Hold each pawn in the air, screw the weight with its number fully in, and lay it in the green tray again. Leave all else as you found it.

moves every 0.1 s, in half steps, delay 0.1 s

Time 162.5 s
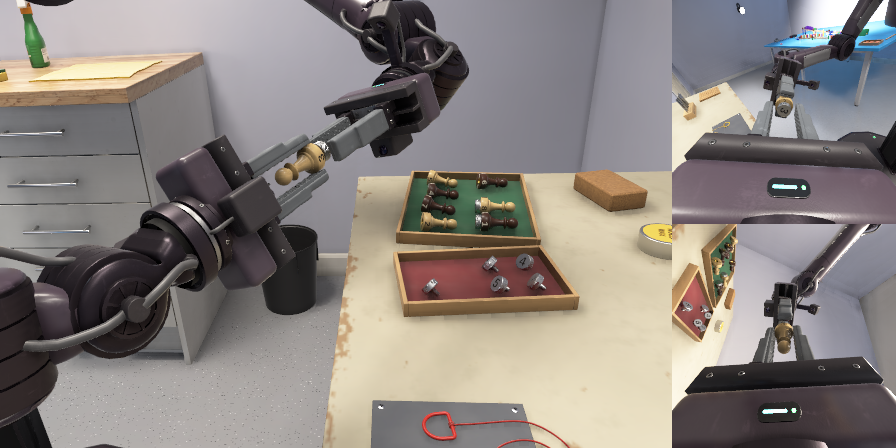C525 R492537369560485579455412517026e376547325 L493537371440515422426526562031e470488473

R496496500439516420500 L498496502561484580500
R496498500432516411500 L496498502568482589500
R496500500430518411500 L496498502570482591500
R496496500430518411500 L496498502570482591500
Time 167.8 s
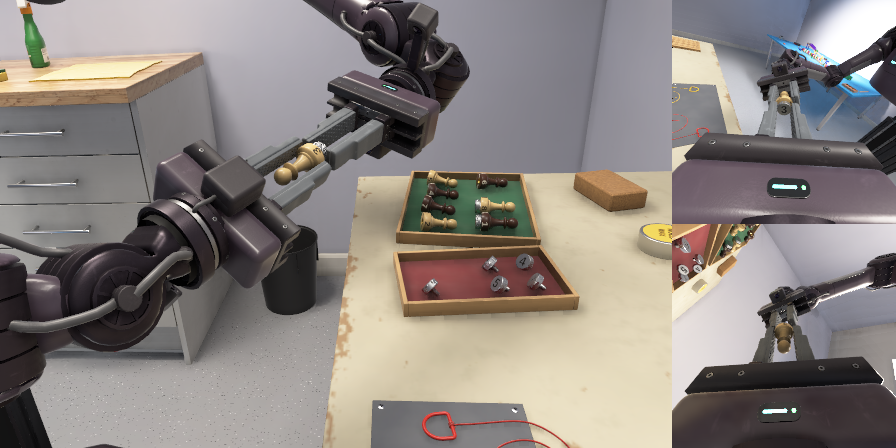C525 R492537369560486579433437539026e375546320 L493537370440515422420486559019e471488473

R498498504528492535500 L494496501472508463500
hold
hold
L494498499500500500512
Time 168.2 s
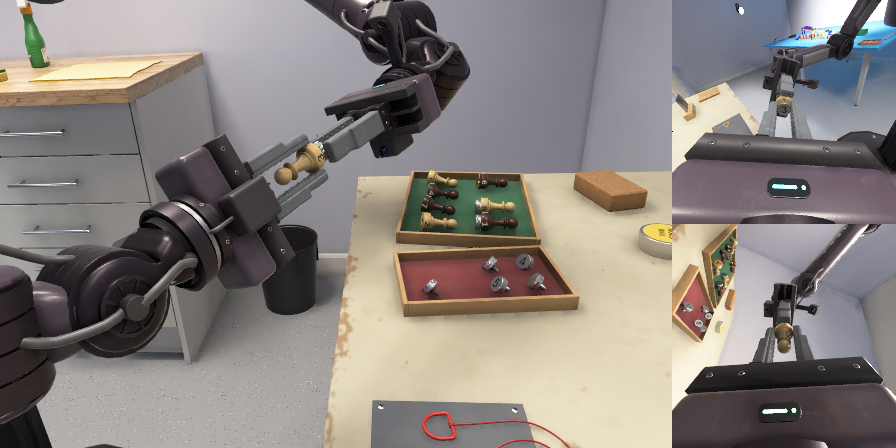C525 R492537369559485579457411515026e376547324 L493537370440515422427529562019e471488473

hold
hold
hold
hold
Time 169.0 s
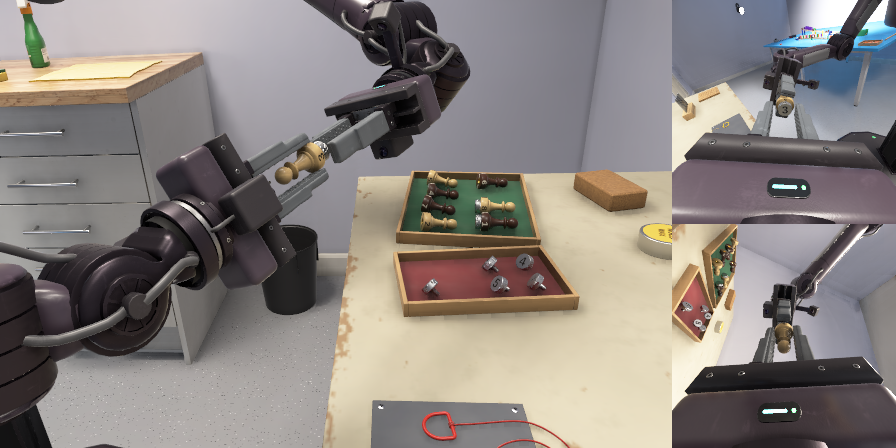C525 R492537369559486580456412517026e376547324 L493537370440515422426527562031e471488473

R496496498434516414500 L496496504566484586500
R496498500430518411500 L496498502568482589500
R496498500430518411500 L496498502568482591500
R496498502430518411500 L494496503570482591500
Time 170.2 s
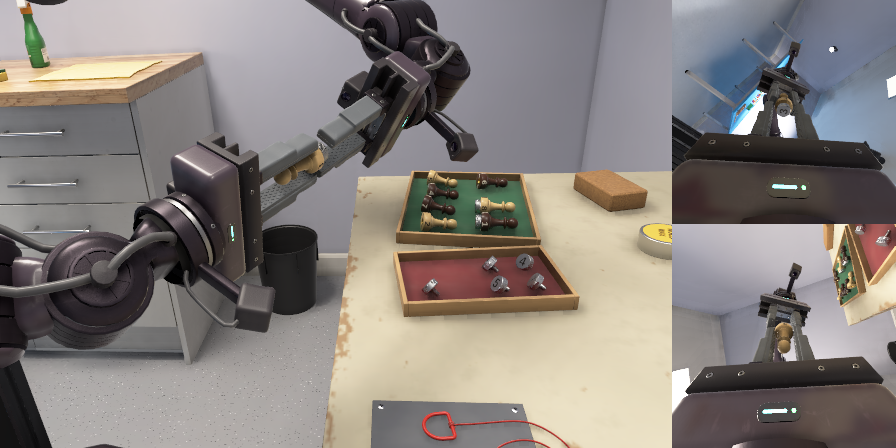C525 R492537369563486577498598520026e370539303 L494537370440516422543424452031e471488473

R498500500432518409500 L496498502570482591500
R498500500430516409500 L496496502570482591500
R498498500430518411500 L496496502568482589500
R498498500432518411500 L494498501568484589500
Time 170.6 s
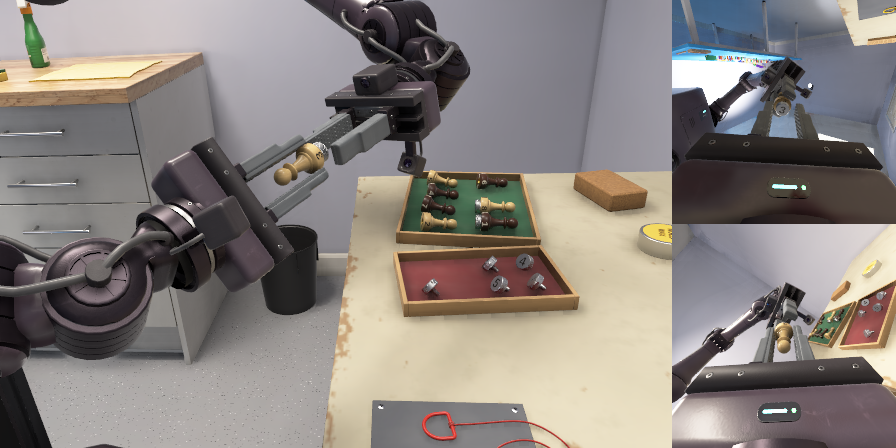C525 R492537369562483577560573467026e372533298 L494537370440515421579500439031e471488473

R496498500432516409500 L494498501568484591500
R498498500430516409500 L496498502570482591500
R498498500430518411500 L496498502570482591500
R496496502432518411500 L494496501568482589500
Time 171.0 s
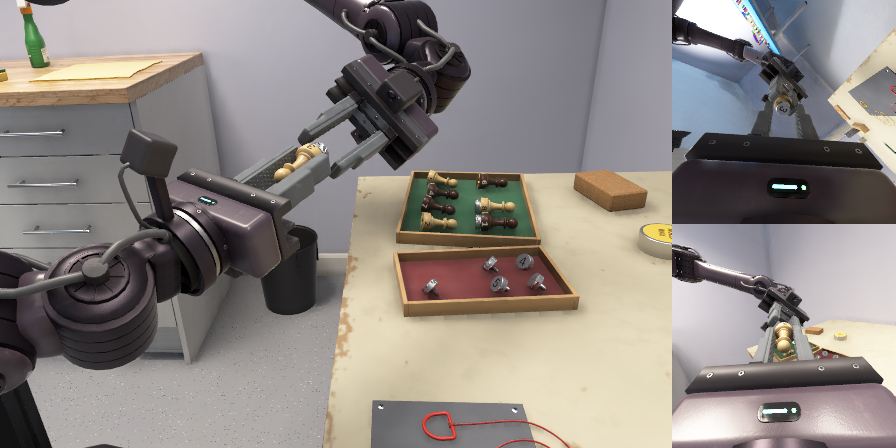C525 R492537369560482578578495438026e376525295 L494537370440515422558576471031e471488473

R498498500432518409500 L494496501568482589500
R498498500434516414500 L496496502566484586482
R496498500458510445500 L496498502542490557500
R498498500486504482500 L494498501514496520500
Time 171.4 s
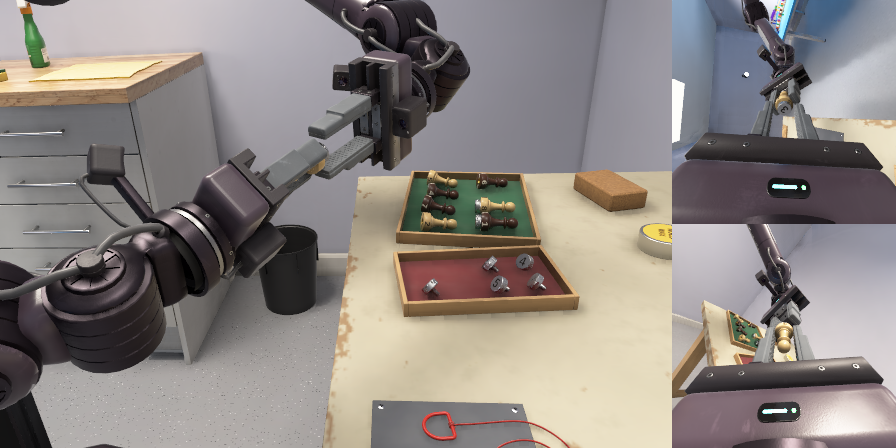C525 R492537369559483579540421453026e381518294 L494536371440515422495597523031e471488473

R496498502
R496496502500500500500
R496498500 L496498502
R498498500504500504500 L496498502498500496500
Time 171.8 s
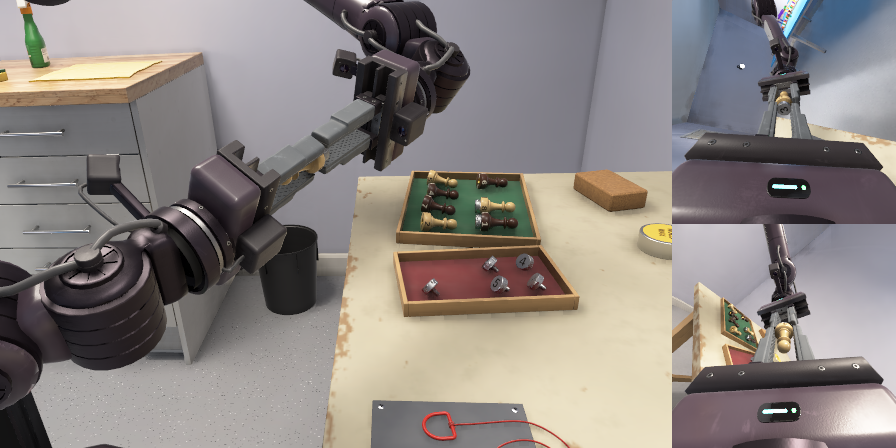C525 R492537369559483579533415458026e381517293 L493536371440515422486595528018e471488473

R496498500528494534500 L496498502474506465500
R496498502554486569500 L494498501446514429500
R496498500567482584500 L494498499434516414500
R496498500570482589500 L494498499432516409500
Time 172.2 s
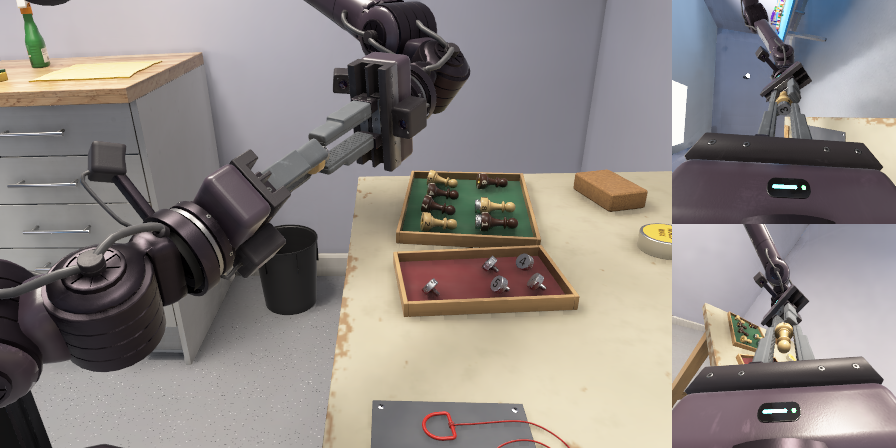C525 R492537369559483579555438445026e379520294 L494537370440515422514599508018e471488473

R496498502570482589500 L494498499432516408500
R496496504570484589500 L494498499432518409500
R496496504570484589500 L494498499432518409500
R496496504568482589500 L494498499430516409500
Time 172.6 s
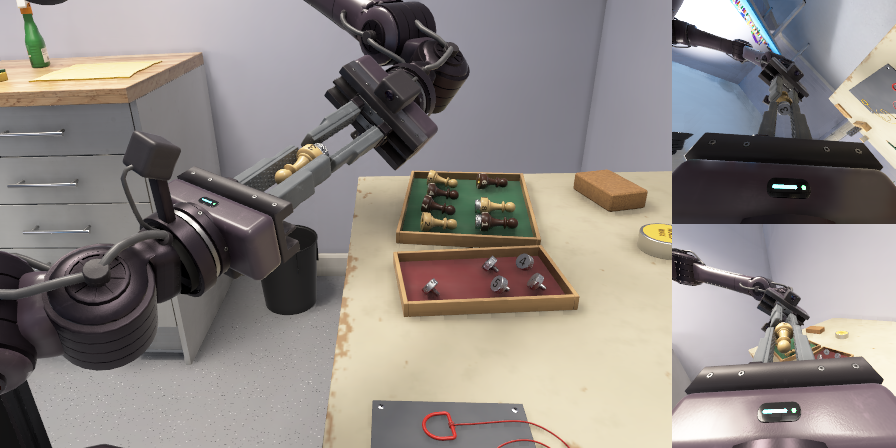C525 R492537369561482577579520442026e375528295 L493537370439515422569559458018e471488473

R496496502568482589500 L494498499430516409500
R496496504570482589500 L496498500432516408500
R496496504570482589500 L496498500432516408500
R496496504570482589500 L496498500430516409500
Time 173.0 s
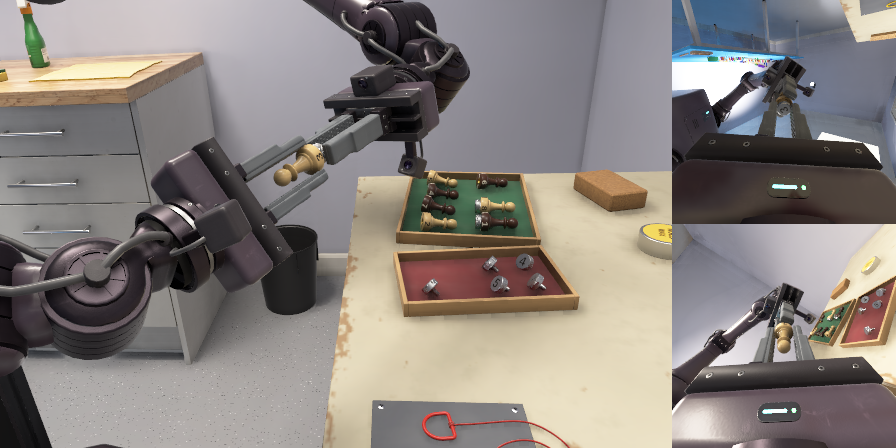C525 R492537369563484576545587481026e371535299 L493537370439515422574476437018e471488473

R496496504570482589500 L496498500430516409500
R496496504570482587500 L496498500430516409500
R496496504570482587500 L496498500432516409500
R496496504570482589500 L496498500430516409500
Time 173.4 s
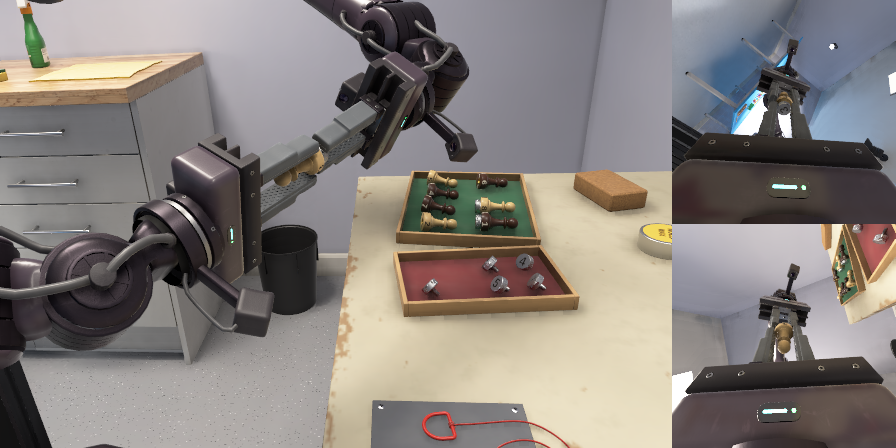C525 R492537369563486576478591534026e370540305 L493537370439515422526411463018e471488473

R498496504570482589500 L498498500430516409500
R498496504570480589500 L498498502430516409500
R498496504570480589500 L496498502432516409500
R496496504570482589500 L496498502432516408500
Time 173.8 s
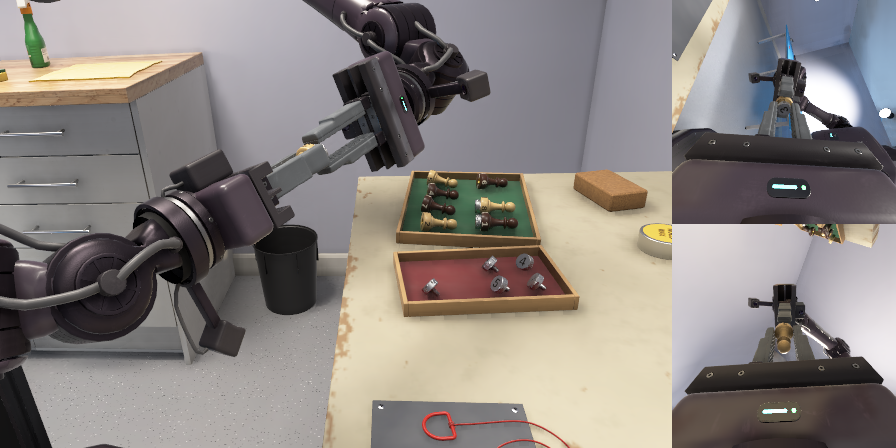C525 R492537369562488578427529562026e372544312 L493537370439514422459410516018e471488472

R496498504570482589500 L494498501432516408500
R498498504570482589500 L496498500430516409500
R498498502568482589500 L496498500430516409500
R498498502565484584500 L496498502436516414500
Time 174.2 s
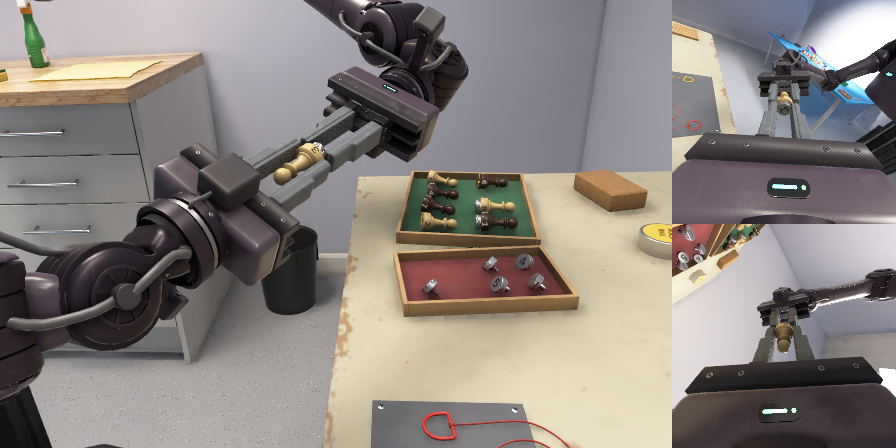C525 R492537369559487579429445544026e375546319 L493537370440515422421476556018e471488472

R498498504544490553500 L496496502458510443500
R498498504516496518500
R496498502502498502500 L494496499496500496500
hold
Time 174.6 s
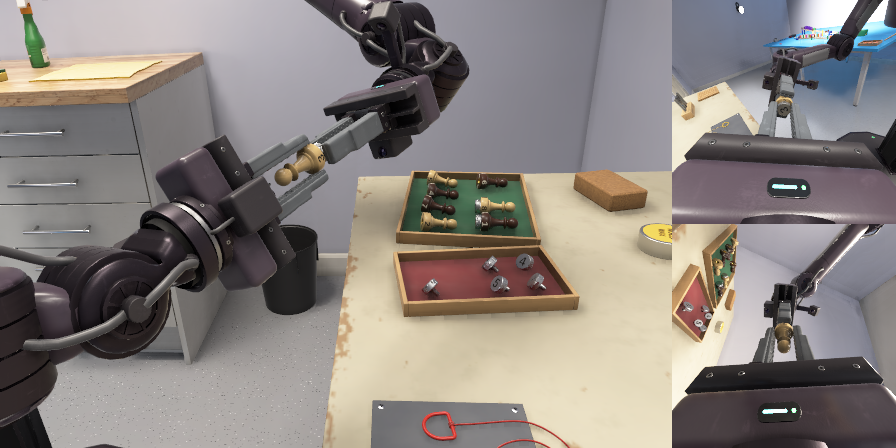C525 R492537369559486580457411516026e377546324 L493537370440516422427528562018e471487472

hold
R498498504 L494496501500500502512
hold
hold
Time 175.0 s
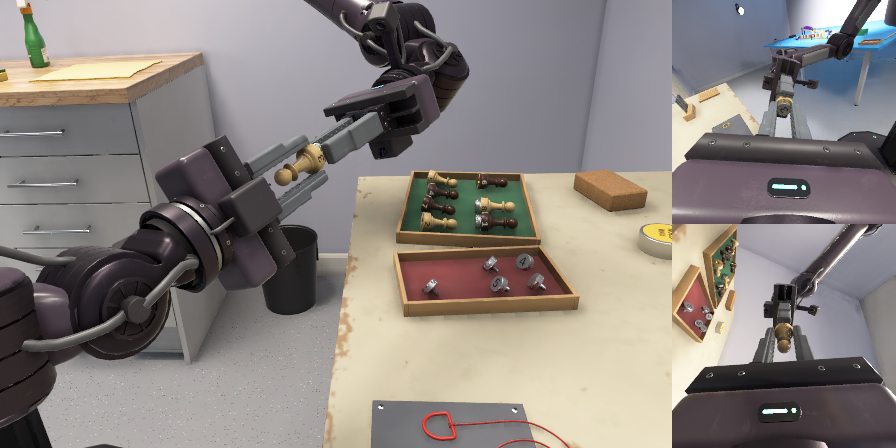C525 R492537369558486580457411515026e377546324 L493537370440515422427529562018e471488472

hold
L494496501502498500500
hold
L494498501500500500500
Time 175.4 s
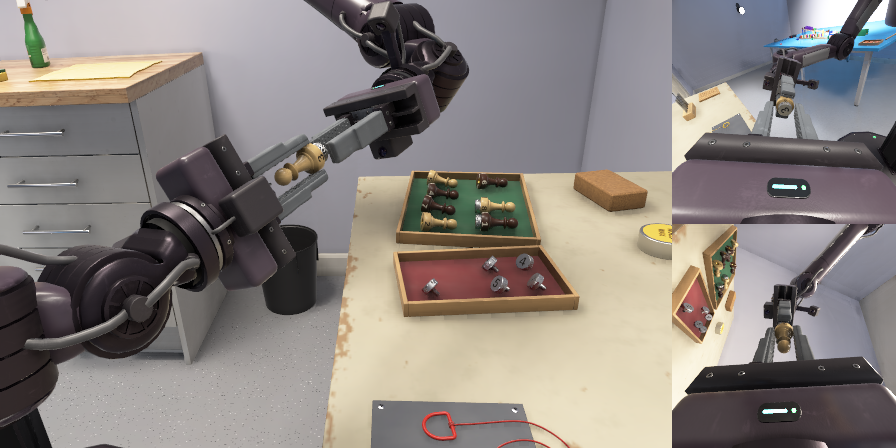C525 R492537369558486580457411515026e377546324 L493537370440515421427528562030e471487472

hold
R498498500496502496500 L494496503504500504500
R496498500474508465500 L496496504526494535500
R494498499446514429500 L495496505554486569500
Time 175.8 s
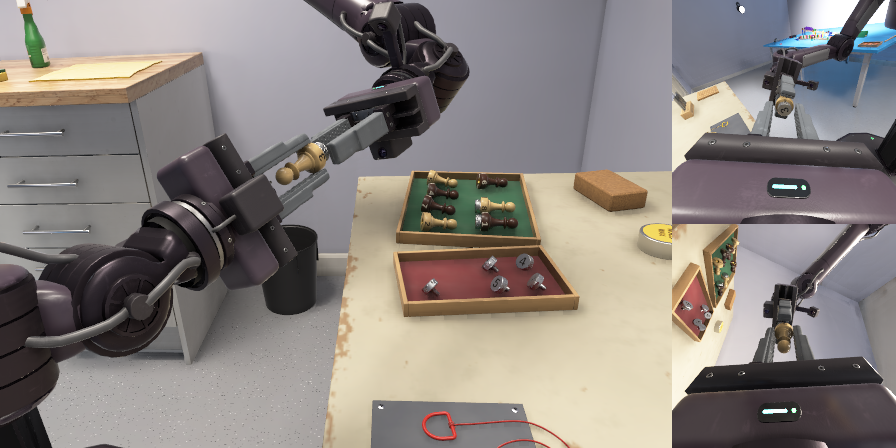C525 R492537369559486580453414519026e377546324 L493537370440515422425522562030e471488472

R496496498434516414500 L495496505566482586500
R496496500430516411500 L496494504568482589500
R496498500430518411500 L494496501568482591500
R496498502430518411500 L494498501570482591500
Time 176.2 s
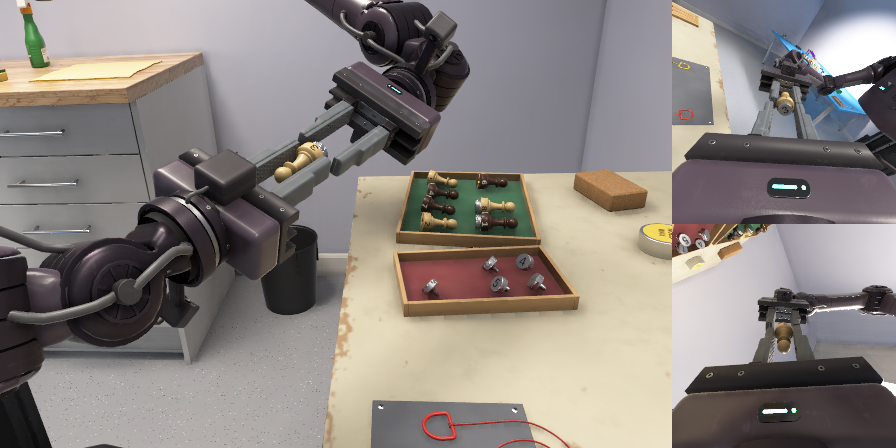C525 R492537369560488579420478556026e374545317 L493536370440515422429444543030e471488472

R496498502430518411500 L494498501570482591500
R496498500432518409500 L496496502568482589500
R496498500432516409500 L496496504568482589500
R498498500430518411500 L494498503570482591500
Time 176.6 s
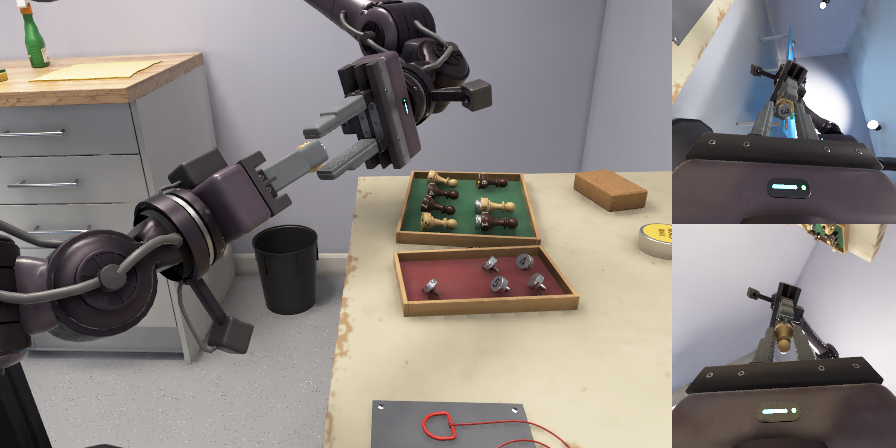C525 R492537369562487578443561555026e371543310 L493537370440515421484402493030e471488473

R498498502430518411500 L494498501570482591500
R496498502432518411500 L494496501568482591500
R496498500432518409500 L494496501568482591500
R496498500430518409500 L494496501568484589500
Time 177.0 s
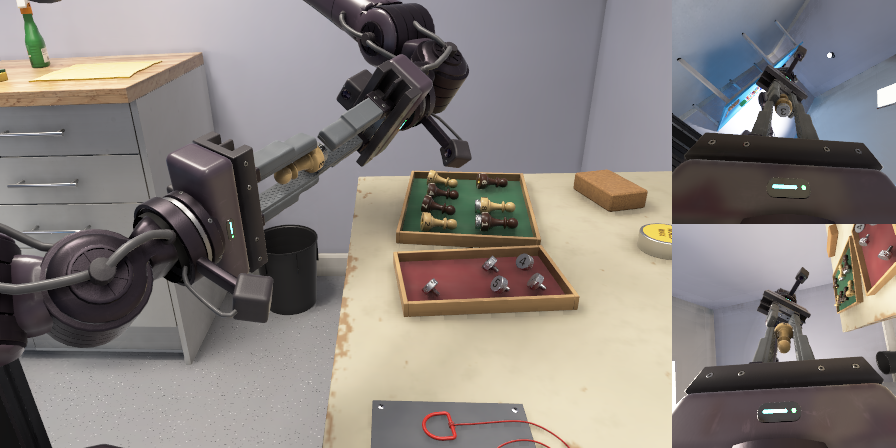C525 R492537369563486576506599514026e370539303 L493537370440515421551431448030e471488473

R498500500430518411500 L496498502570484589500
R498500500432518411500 L496498504570482591500
R498498500432518409500 L494498503568482591500
R496498500430518409500 L494496503568482591500
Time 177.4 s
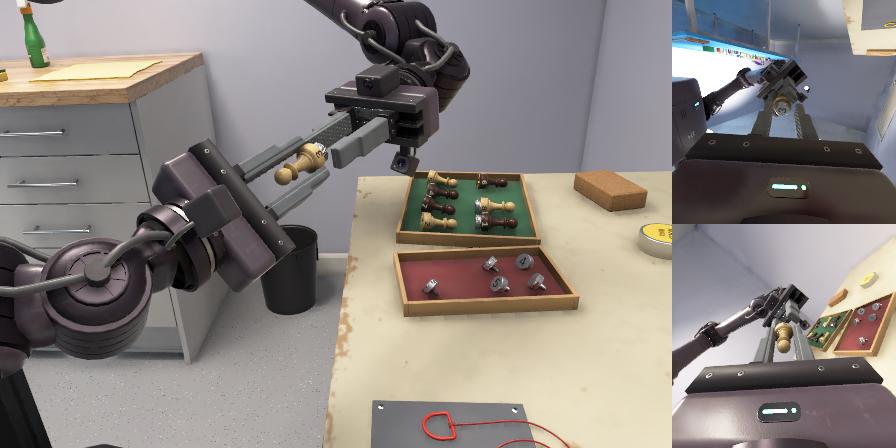C525 R492537369563483576565565461026e372533298 L493537370440515422580511441030e471488473

R496498500430518411500 L496496502570482589500
R498498500432516411500 L496498502570484589500
R498498500430516411500 L494498501568482591500
R498498500430518411500 L494496501568482591500
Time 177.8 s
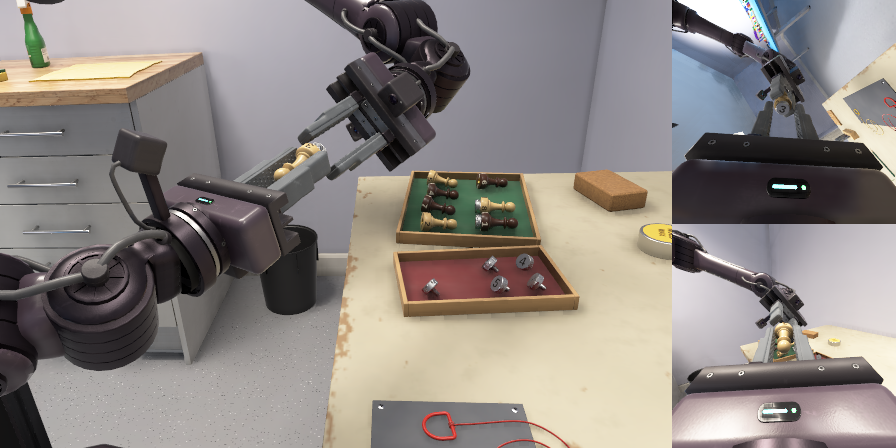C525 R492537369560481578576484437026e376526295 L493537370440515422551583477030e471488473

R496496500432518409500 L494496503570482591500
R496496500436516414500 L494496501566484586482
R498498500458510445500 L494498501542490555500
R498498502484504480500 L496498502514496520500
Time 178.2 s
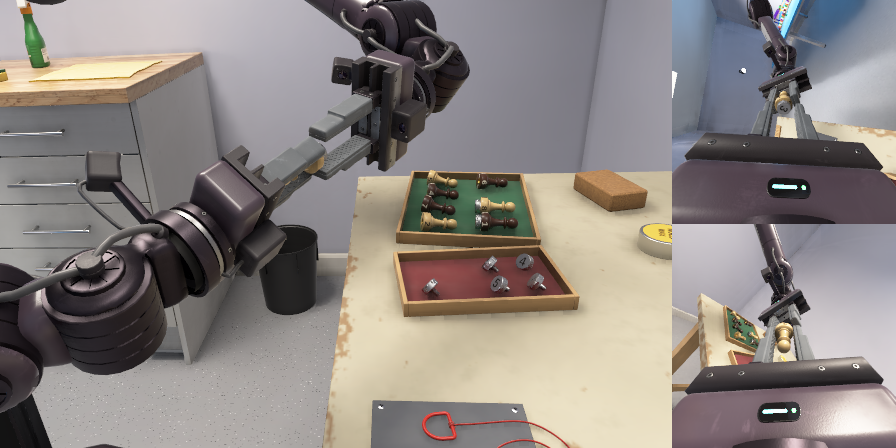C525 R492537369558482579536418455026e380519294 L493537370440515422490596526030e471488473

hold
hold
hold
R498498498504500504500 L494498501496500496500
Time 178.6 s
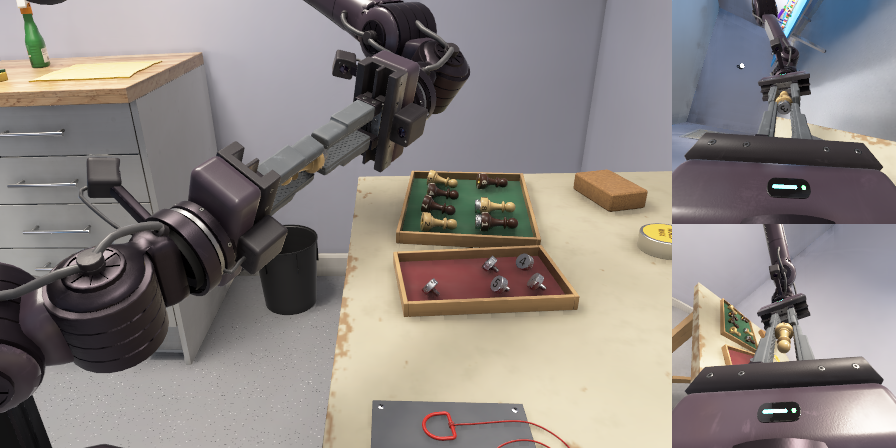C525 R492537369558482580532415458026e381517294 L493537370440515422486595529019e471488473

R498498500528494535500 L494498501474506465500
R498498500554486571500 L494498501448514429500
R496498500566484586500 L492498501434518412500
R496498500570484589500 L492498499432518409500
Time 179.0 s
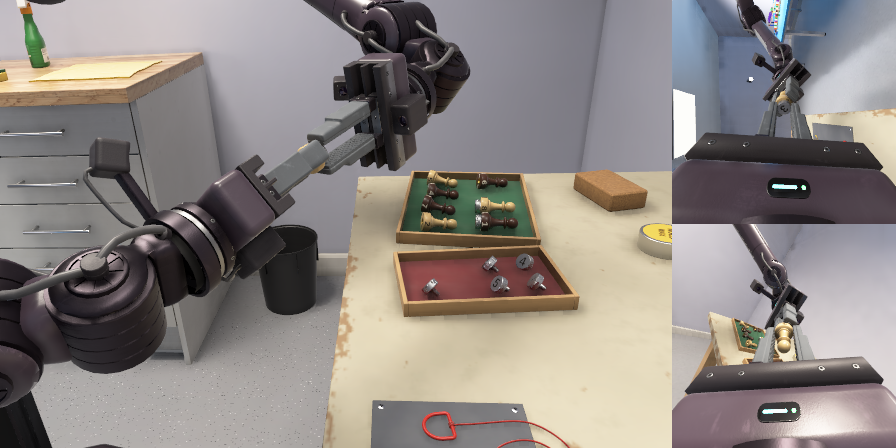C525 R492537369559482579562447442026e379521294 L493537370440515422522598501019e471488473

R496496500570484589500 L492498499432516409500
R496496502570482589500 L492498501432516409500
R498494504570484587500 L494498501432516409500
R498494504570484587500 L494498501432516408500
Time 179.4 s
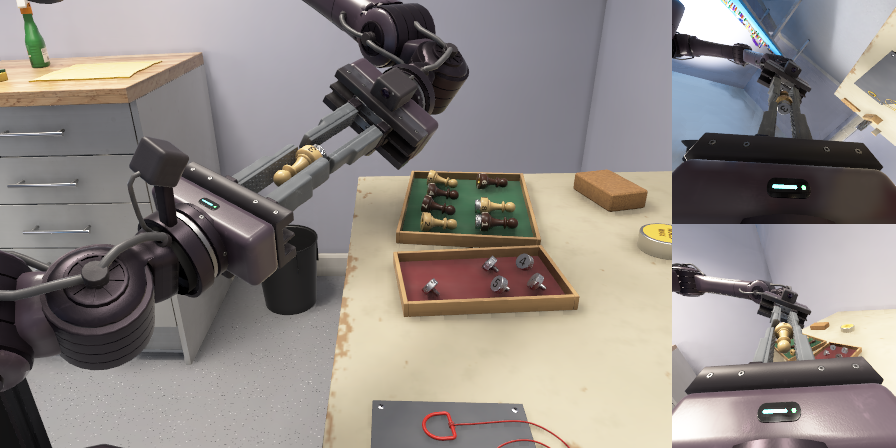C525 R492537369561482577578531445026e374528296 L493536370440515422573550453019e471488473

R496496502570482589500 L494500499432516408500
R496494502570482589500 L496500500432516408500
R496494504570482589500 L496500500430516409500
R496494504570482587500 L496500502432516409500
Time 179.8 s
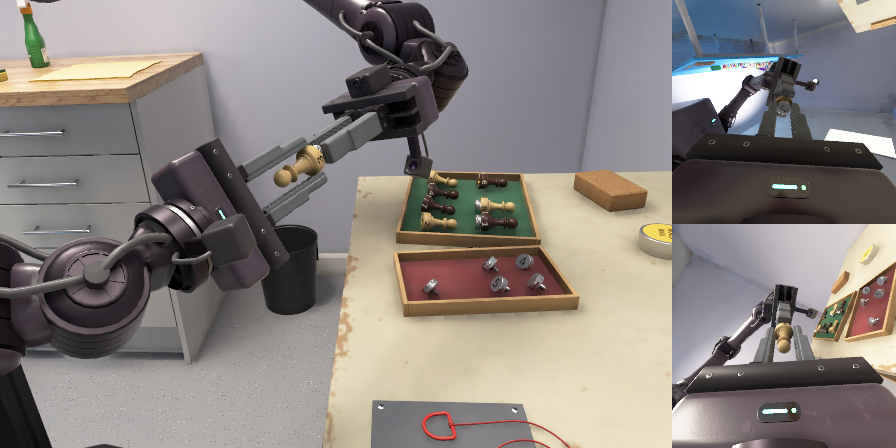C525 R492537369564485576537592488026e371535299 L493537370439515422571465439019e471488473

R495494505570482587500 L496500502432516408500
R495494505570482587500 L498498500432516408500
R495494505570482587500 L498498500432516409500
R495496505570480587500 L496498502432516409500
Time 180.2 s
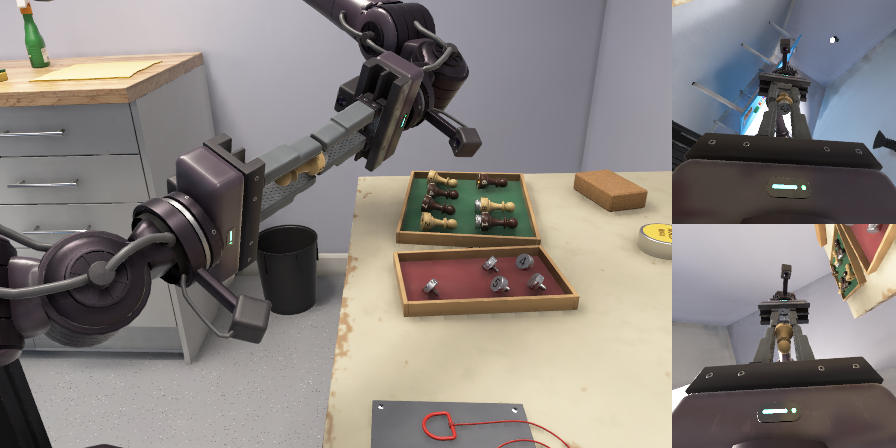C525 R492537368564487576470587540026e370541305 L493537370439515422517407469019e471488472

R495496505570480589500 L496498502430516407500
R495496505570480589500 L496498500430516407500
R495498505570480589500 L496498500432516408500
R495498505570480589500 L496498502432516409500
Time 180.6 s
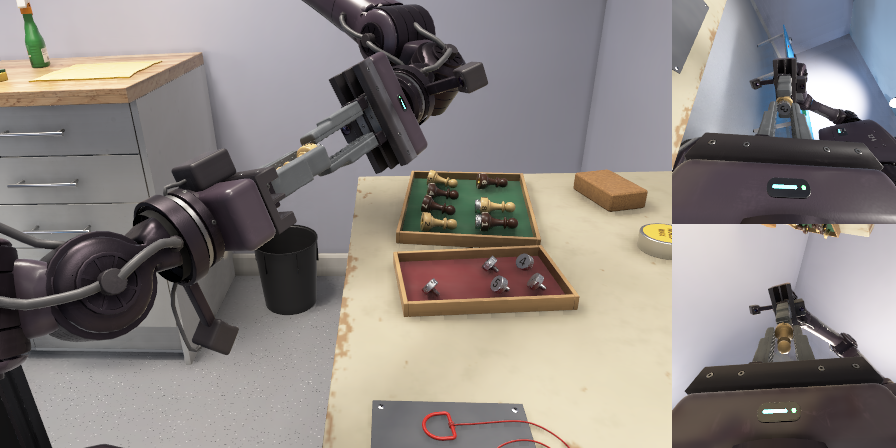C525 R492537368562488578424519563026e372544312 L493537370439515422451416522019e471488472

R495498505570480589500 L496496502432516409500
R495498505570480589500 L496496502430516409500
R497498506570480589500 L494496501430518407504e498508498
R498498504567482584500 L496498502434516412500
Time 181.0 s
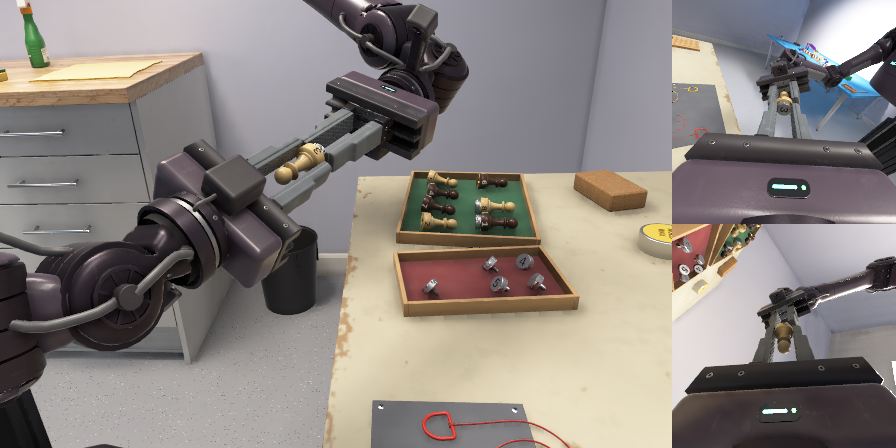C525 R492537368559487580433437539026e375546319 L493537370440515422420485559019e471488472

R496498504544488555500 L494494501456510443500
L494496503484504478500
hold
hold
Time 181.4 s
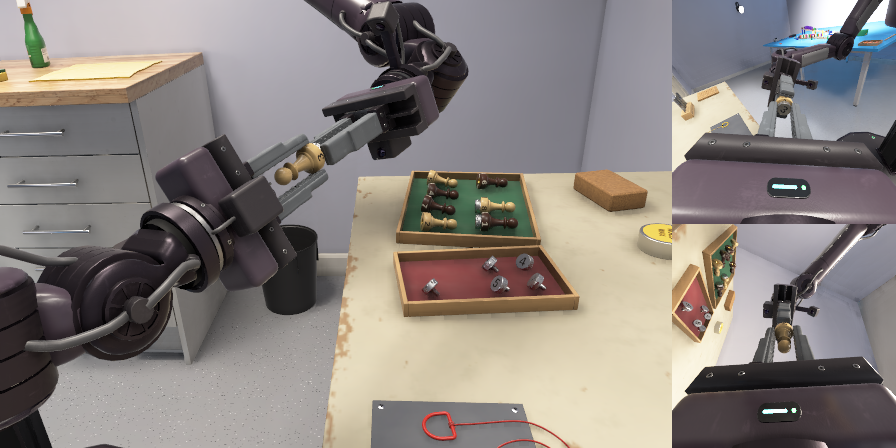C525 R492537369558485580456412516026e377546324 L493537370440516422427528562019e471488472

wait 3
L494496501
hold
hold
L494496501498500500512
hold
hold
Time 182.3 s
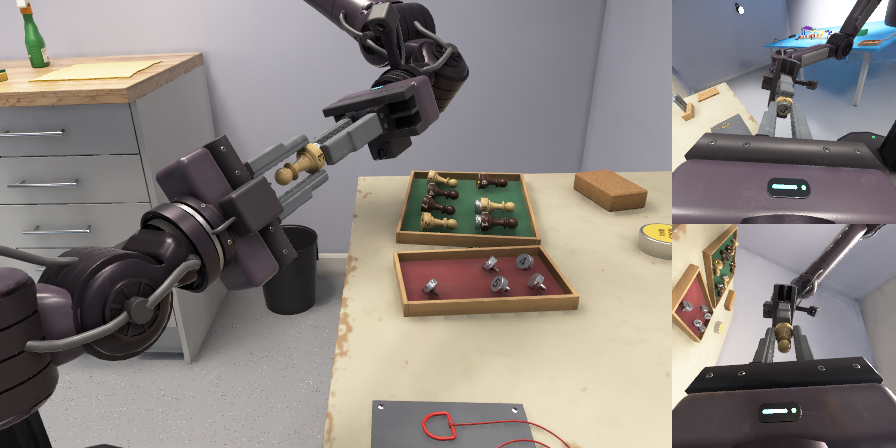C525 R492537369558485580456412516025e377546324 L493537370439515422427528562019e471488472

hold
hold
hold
R498496500497502494500 L501496510500500500507
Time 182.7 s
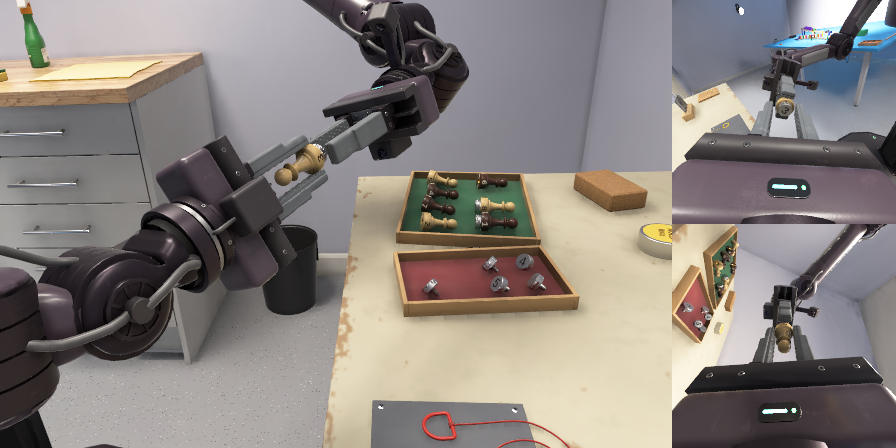C525 R492537369558486581456411516025e377546324 L493537369440515422427528562031e471488472

R498496500486504482500 L511492525502498500500
R496498502472508463500 L516490532509498495500e497478506
R496496502455512440500 L511492525524496487500
R496496500444514427500 L502496514539492480500
